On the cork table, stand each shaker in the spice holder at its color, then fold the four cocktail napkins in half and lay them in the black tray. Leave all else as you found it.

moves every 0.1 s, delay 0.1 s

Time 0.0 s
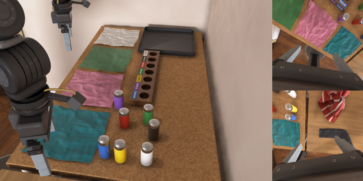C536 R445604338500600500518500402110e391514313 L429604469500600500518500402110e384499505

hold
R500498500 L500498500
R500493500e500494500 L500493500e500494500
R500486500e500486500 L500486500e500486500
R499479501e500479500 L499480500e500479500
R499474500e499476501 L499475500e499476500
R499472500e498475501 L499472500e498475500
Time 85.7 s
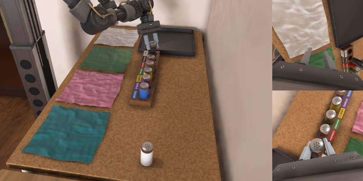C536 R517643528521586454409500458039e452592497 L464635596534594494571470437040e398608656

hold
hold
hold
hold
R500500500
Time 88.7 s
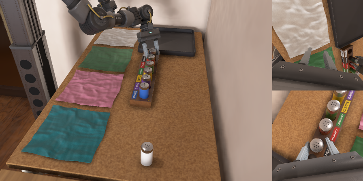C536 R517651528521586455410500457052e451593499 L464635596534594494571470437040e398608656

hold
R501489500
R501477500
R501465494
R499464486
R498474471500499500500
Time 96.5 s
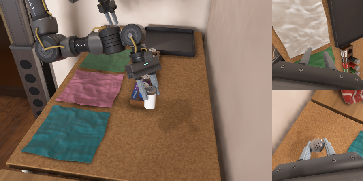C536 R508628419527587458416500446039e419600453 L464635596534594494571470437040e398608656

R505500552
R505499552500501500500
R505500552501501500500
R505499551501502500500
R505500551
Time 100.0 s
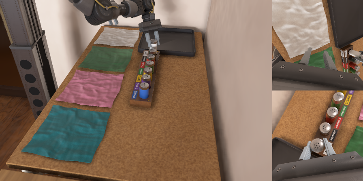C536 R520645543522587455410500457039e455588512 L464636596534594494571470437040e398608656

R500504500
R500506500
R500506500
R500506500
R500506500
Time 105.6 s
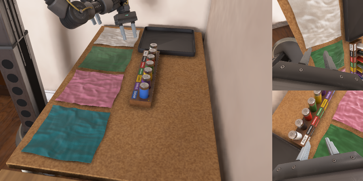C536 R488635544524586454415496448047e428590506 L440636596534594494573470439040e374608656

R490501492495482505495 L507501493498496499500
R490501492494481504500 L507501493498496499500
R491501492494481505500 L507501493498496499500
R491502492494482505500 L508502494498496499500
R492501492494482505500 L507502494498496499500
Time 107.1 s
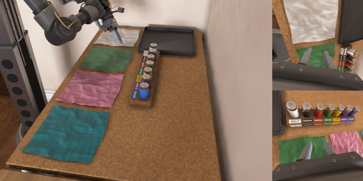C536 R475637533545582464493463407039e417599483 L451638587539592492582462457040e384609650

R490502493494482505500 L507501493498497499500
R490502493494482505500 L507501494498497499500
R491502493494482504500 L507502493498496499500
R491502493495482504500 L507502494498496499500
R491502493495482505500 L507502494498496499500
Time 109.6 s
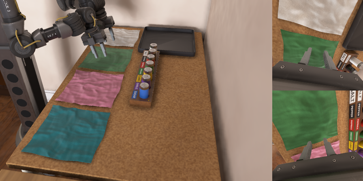C536 R451651526525597496595474484039e374613489 L458651570526596496595474484040e391611628

hold
hold
R501504500501501504500 L501505500501501504500
R502510501502501509500 L502510501502501509500
R501515502503502514500 L503515500502501515500
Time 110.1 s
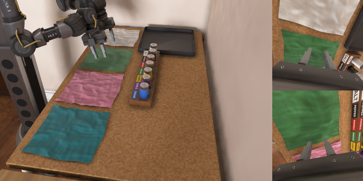C536 R451652525520598496596479483039e374613493 L459653570521598497596479483040e391612624

R500518501503502516500 L502517501503501517500
R500520501503502514500 L502520500502502515500
R501522501502501511500 L502522500502501511500
R501520501 L502520500
R501514500 L501514500501500502500
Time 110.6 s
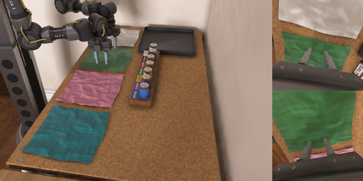C536 R452662526500600501598500480039e379612505 L460662570500600500598500481040e394610611

R500508499 L500508501
hold
R499500500500500500500
hold
R500500500
R500501500
R500502500 L500501500
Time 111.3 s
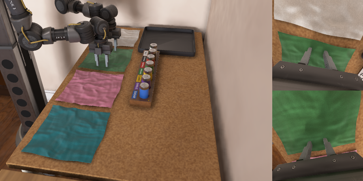C536 R451664526500600500598500480039e379612504 L460664570500600500598500481040e394610611

R500503500 L500503500
R500503500 L500504500
R500503500 L500503500
R500503500 L500503500
R500503500 L500503500
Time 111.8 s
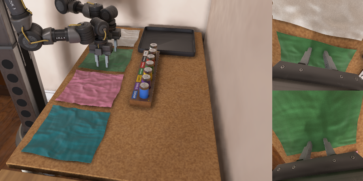C536 R451665526500600500598500480039e379612503 L460665570500600500598500481040e394610611

R500503500 L500503500
R500503500500500500496 L500503500500500500495
hold
hold
hold
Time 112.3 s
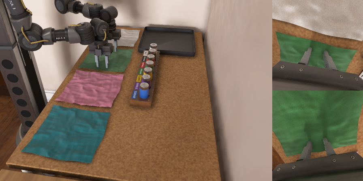C536 R451666526500600500598500480036e379612503 L460666570500600500598500481036e394610611

hold
hold
R500503500500500500495 L500503500500500500496
hold
hold
hold
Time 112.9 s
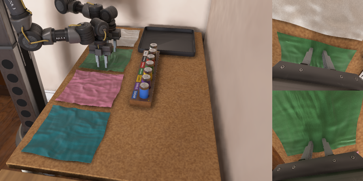C536 R451666526500600500598500480031e379612502 L460666570500600500598500481032e394610611

R501503500500500500496 L500503500500500500495
hold
hold
hold
R500502500501500500495 L500503500500500501496
hold
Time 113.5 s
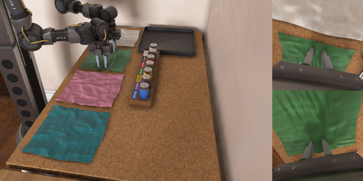C536 R451666526500600500598500480023e380612503 L460666570500600500598500481024e394610611

R500503500
hold
R500503500500500500496 L500503500500500500496
hold
hold
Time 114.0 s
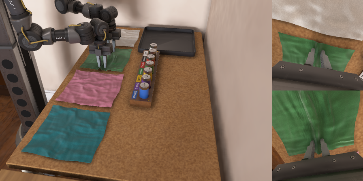C536 R451666526500600500598500480020e379612503 L460666570500600500598500481020e394610611

hold
R501503500500500500495 L500503500499500500495
hold
hold
hold
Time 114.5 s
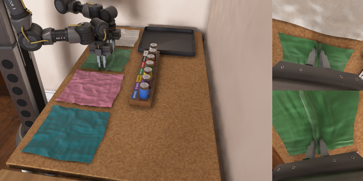C536 R451666526500600500598500480015e379612503 L460666570500600500598500481016e394610611

R500503500500500500496 L500503500500500501496
hold
hold
hold
R500503500500500500494 L500503500500500500494
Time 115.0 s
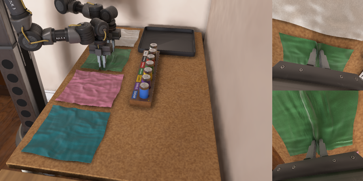C536 R451666526500600500598500480012e379612502 L460666570500600500598500481012e394610611

R500503500500500500494 L500503500500500500494
R501503499500500500495 L500503500500500500495
hold
hold
hold
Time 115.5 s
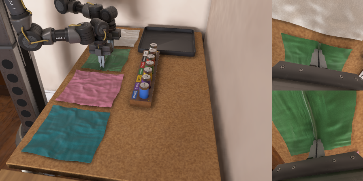C536 R451666526500600500598500480002e379612502 L460666570500600500598500481002e394610611

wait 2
R501497499500500498500 L500497501500501499500
R501491499500500496500 L500491501500501497500
R501483499499499493500 L501484500499500494500
R501479500498499491500 L501480500499500491500
R502478500497500489500 L501478501498500488500
R503479499497500487500 L502478501498500487500
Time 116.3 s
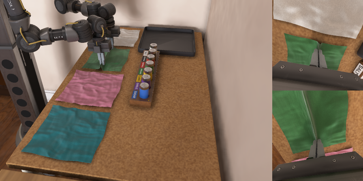C536 R452659526510600498598490481002e376613498 L460660570509600499598491480002e392611617

R503478499498500486500 L503478500497500486500
R503477499498500486500 L503477499497500486500
R504476499498500486500 L504476499497500486500
R505475499497500486500 L505474499497500486500
R506474499498500487500 L507474499498500487500
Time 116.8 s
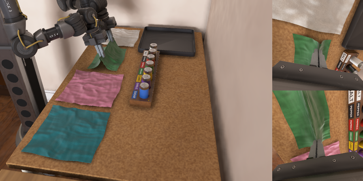C536 R453648526532594494593467482002e380612479 L462649570532595494593468481002e395610632

R507473498498500489500 L507474499498500488500
R508473498498500490500 L507474499498500490500
R508473498498500490500 L507473499498500490500
R508474498498500489500 L508473498498500490500
R508475498498500490500 L509475499498500490500
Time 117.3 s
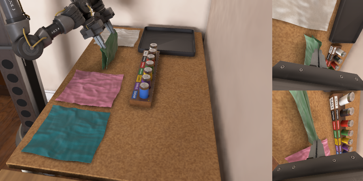C536 R457635525549587491585450483002e390607469 L465636569549587491585450483002e410603645

R508479499498500492500 L507480499498500492500
R505486499499500495500 L505486499499500495500
R502492500 L502493500
L500497500
hold
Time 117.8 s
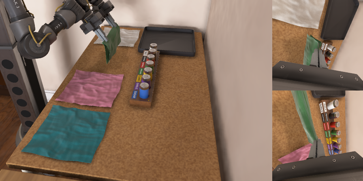C536 R459628525558581489580441484002e395605466 L468628569557582489580442484002e418598649

hold
hold
hold
hold
hold
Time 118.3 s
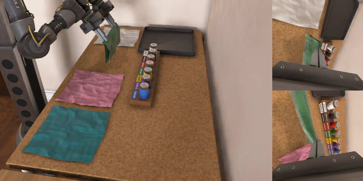C536 R459628525557581489580442484002e395605466 L467628569557582489580442484002e418598649

hold
hold
hold
hold
hold
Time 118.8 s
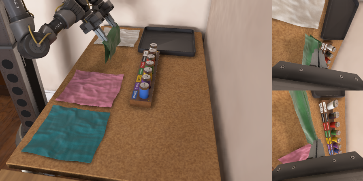C536 R459628525557581489580442484002e395605466 L467628569557582489580442484002e418598648

hold
hold
R506499504e509498502 L507499504500501499500
R513499510500501500500e518496505 L515498509
R522498516500502500500e527493510 L524498515500502500500
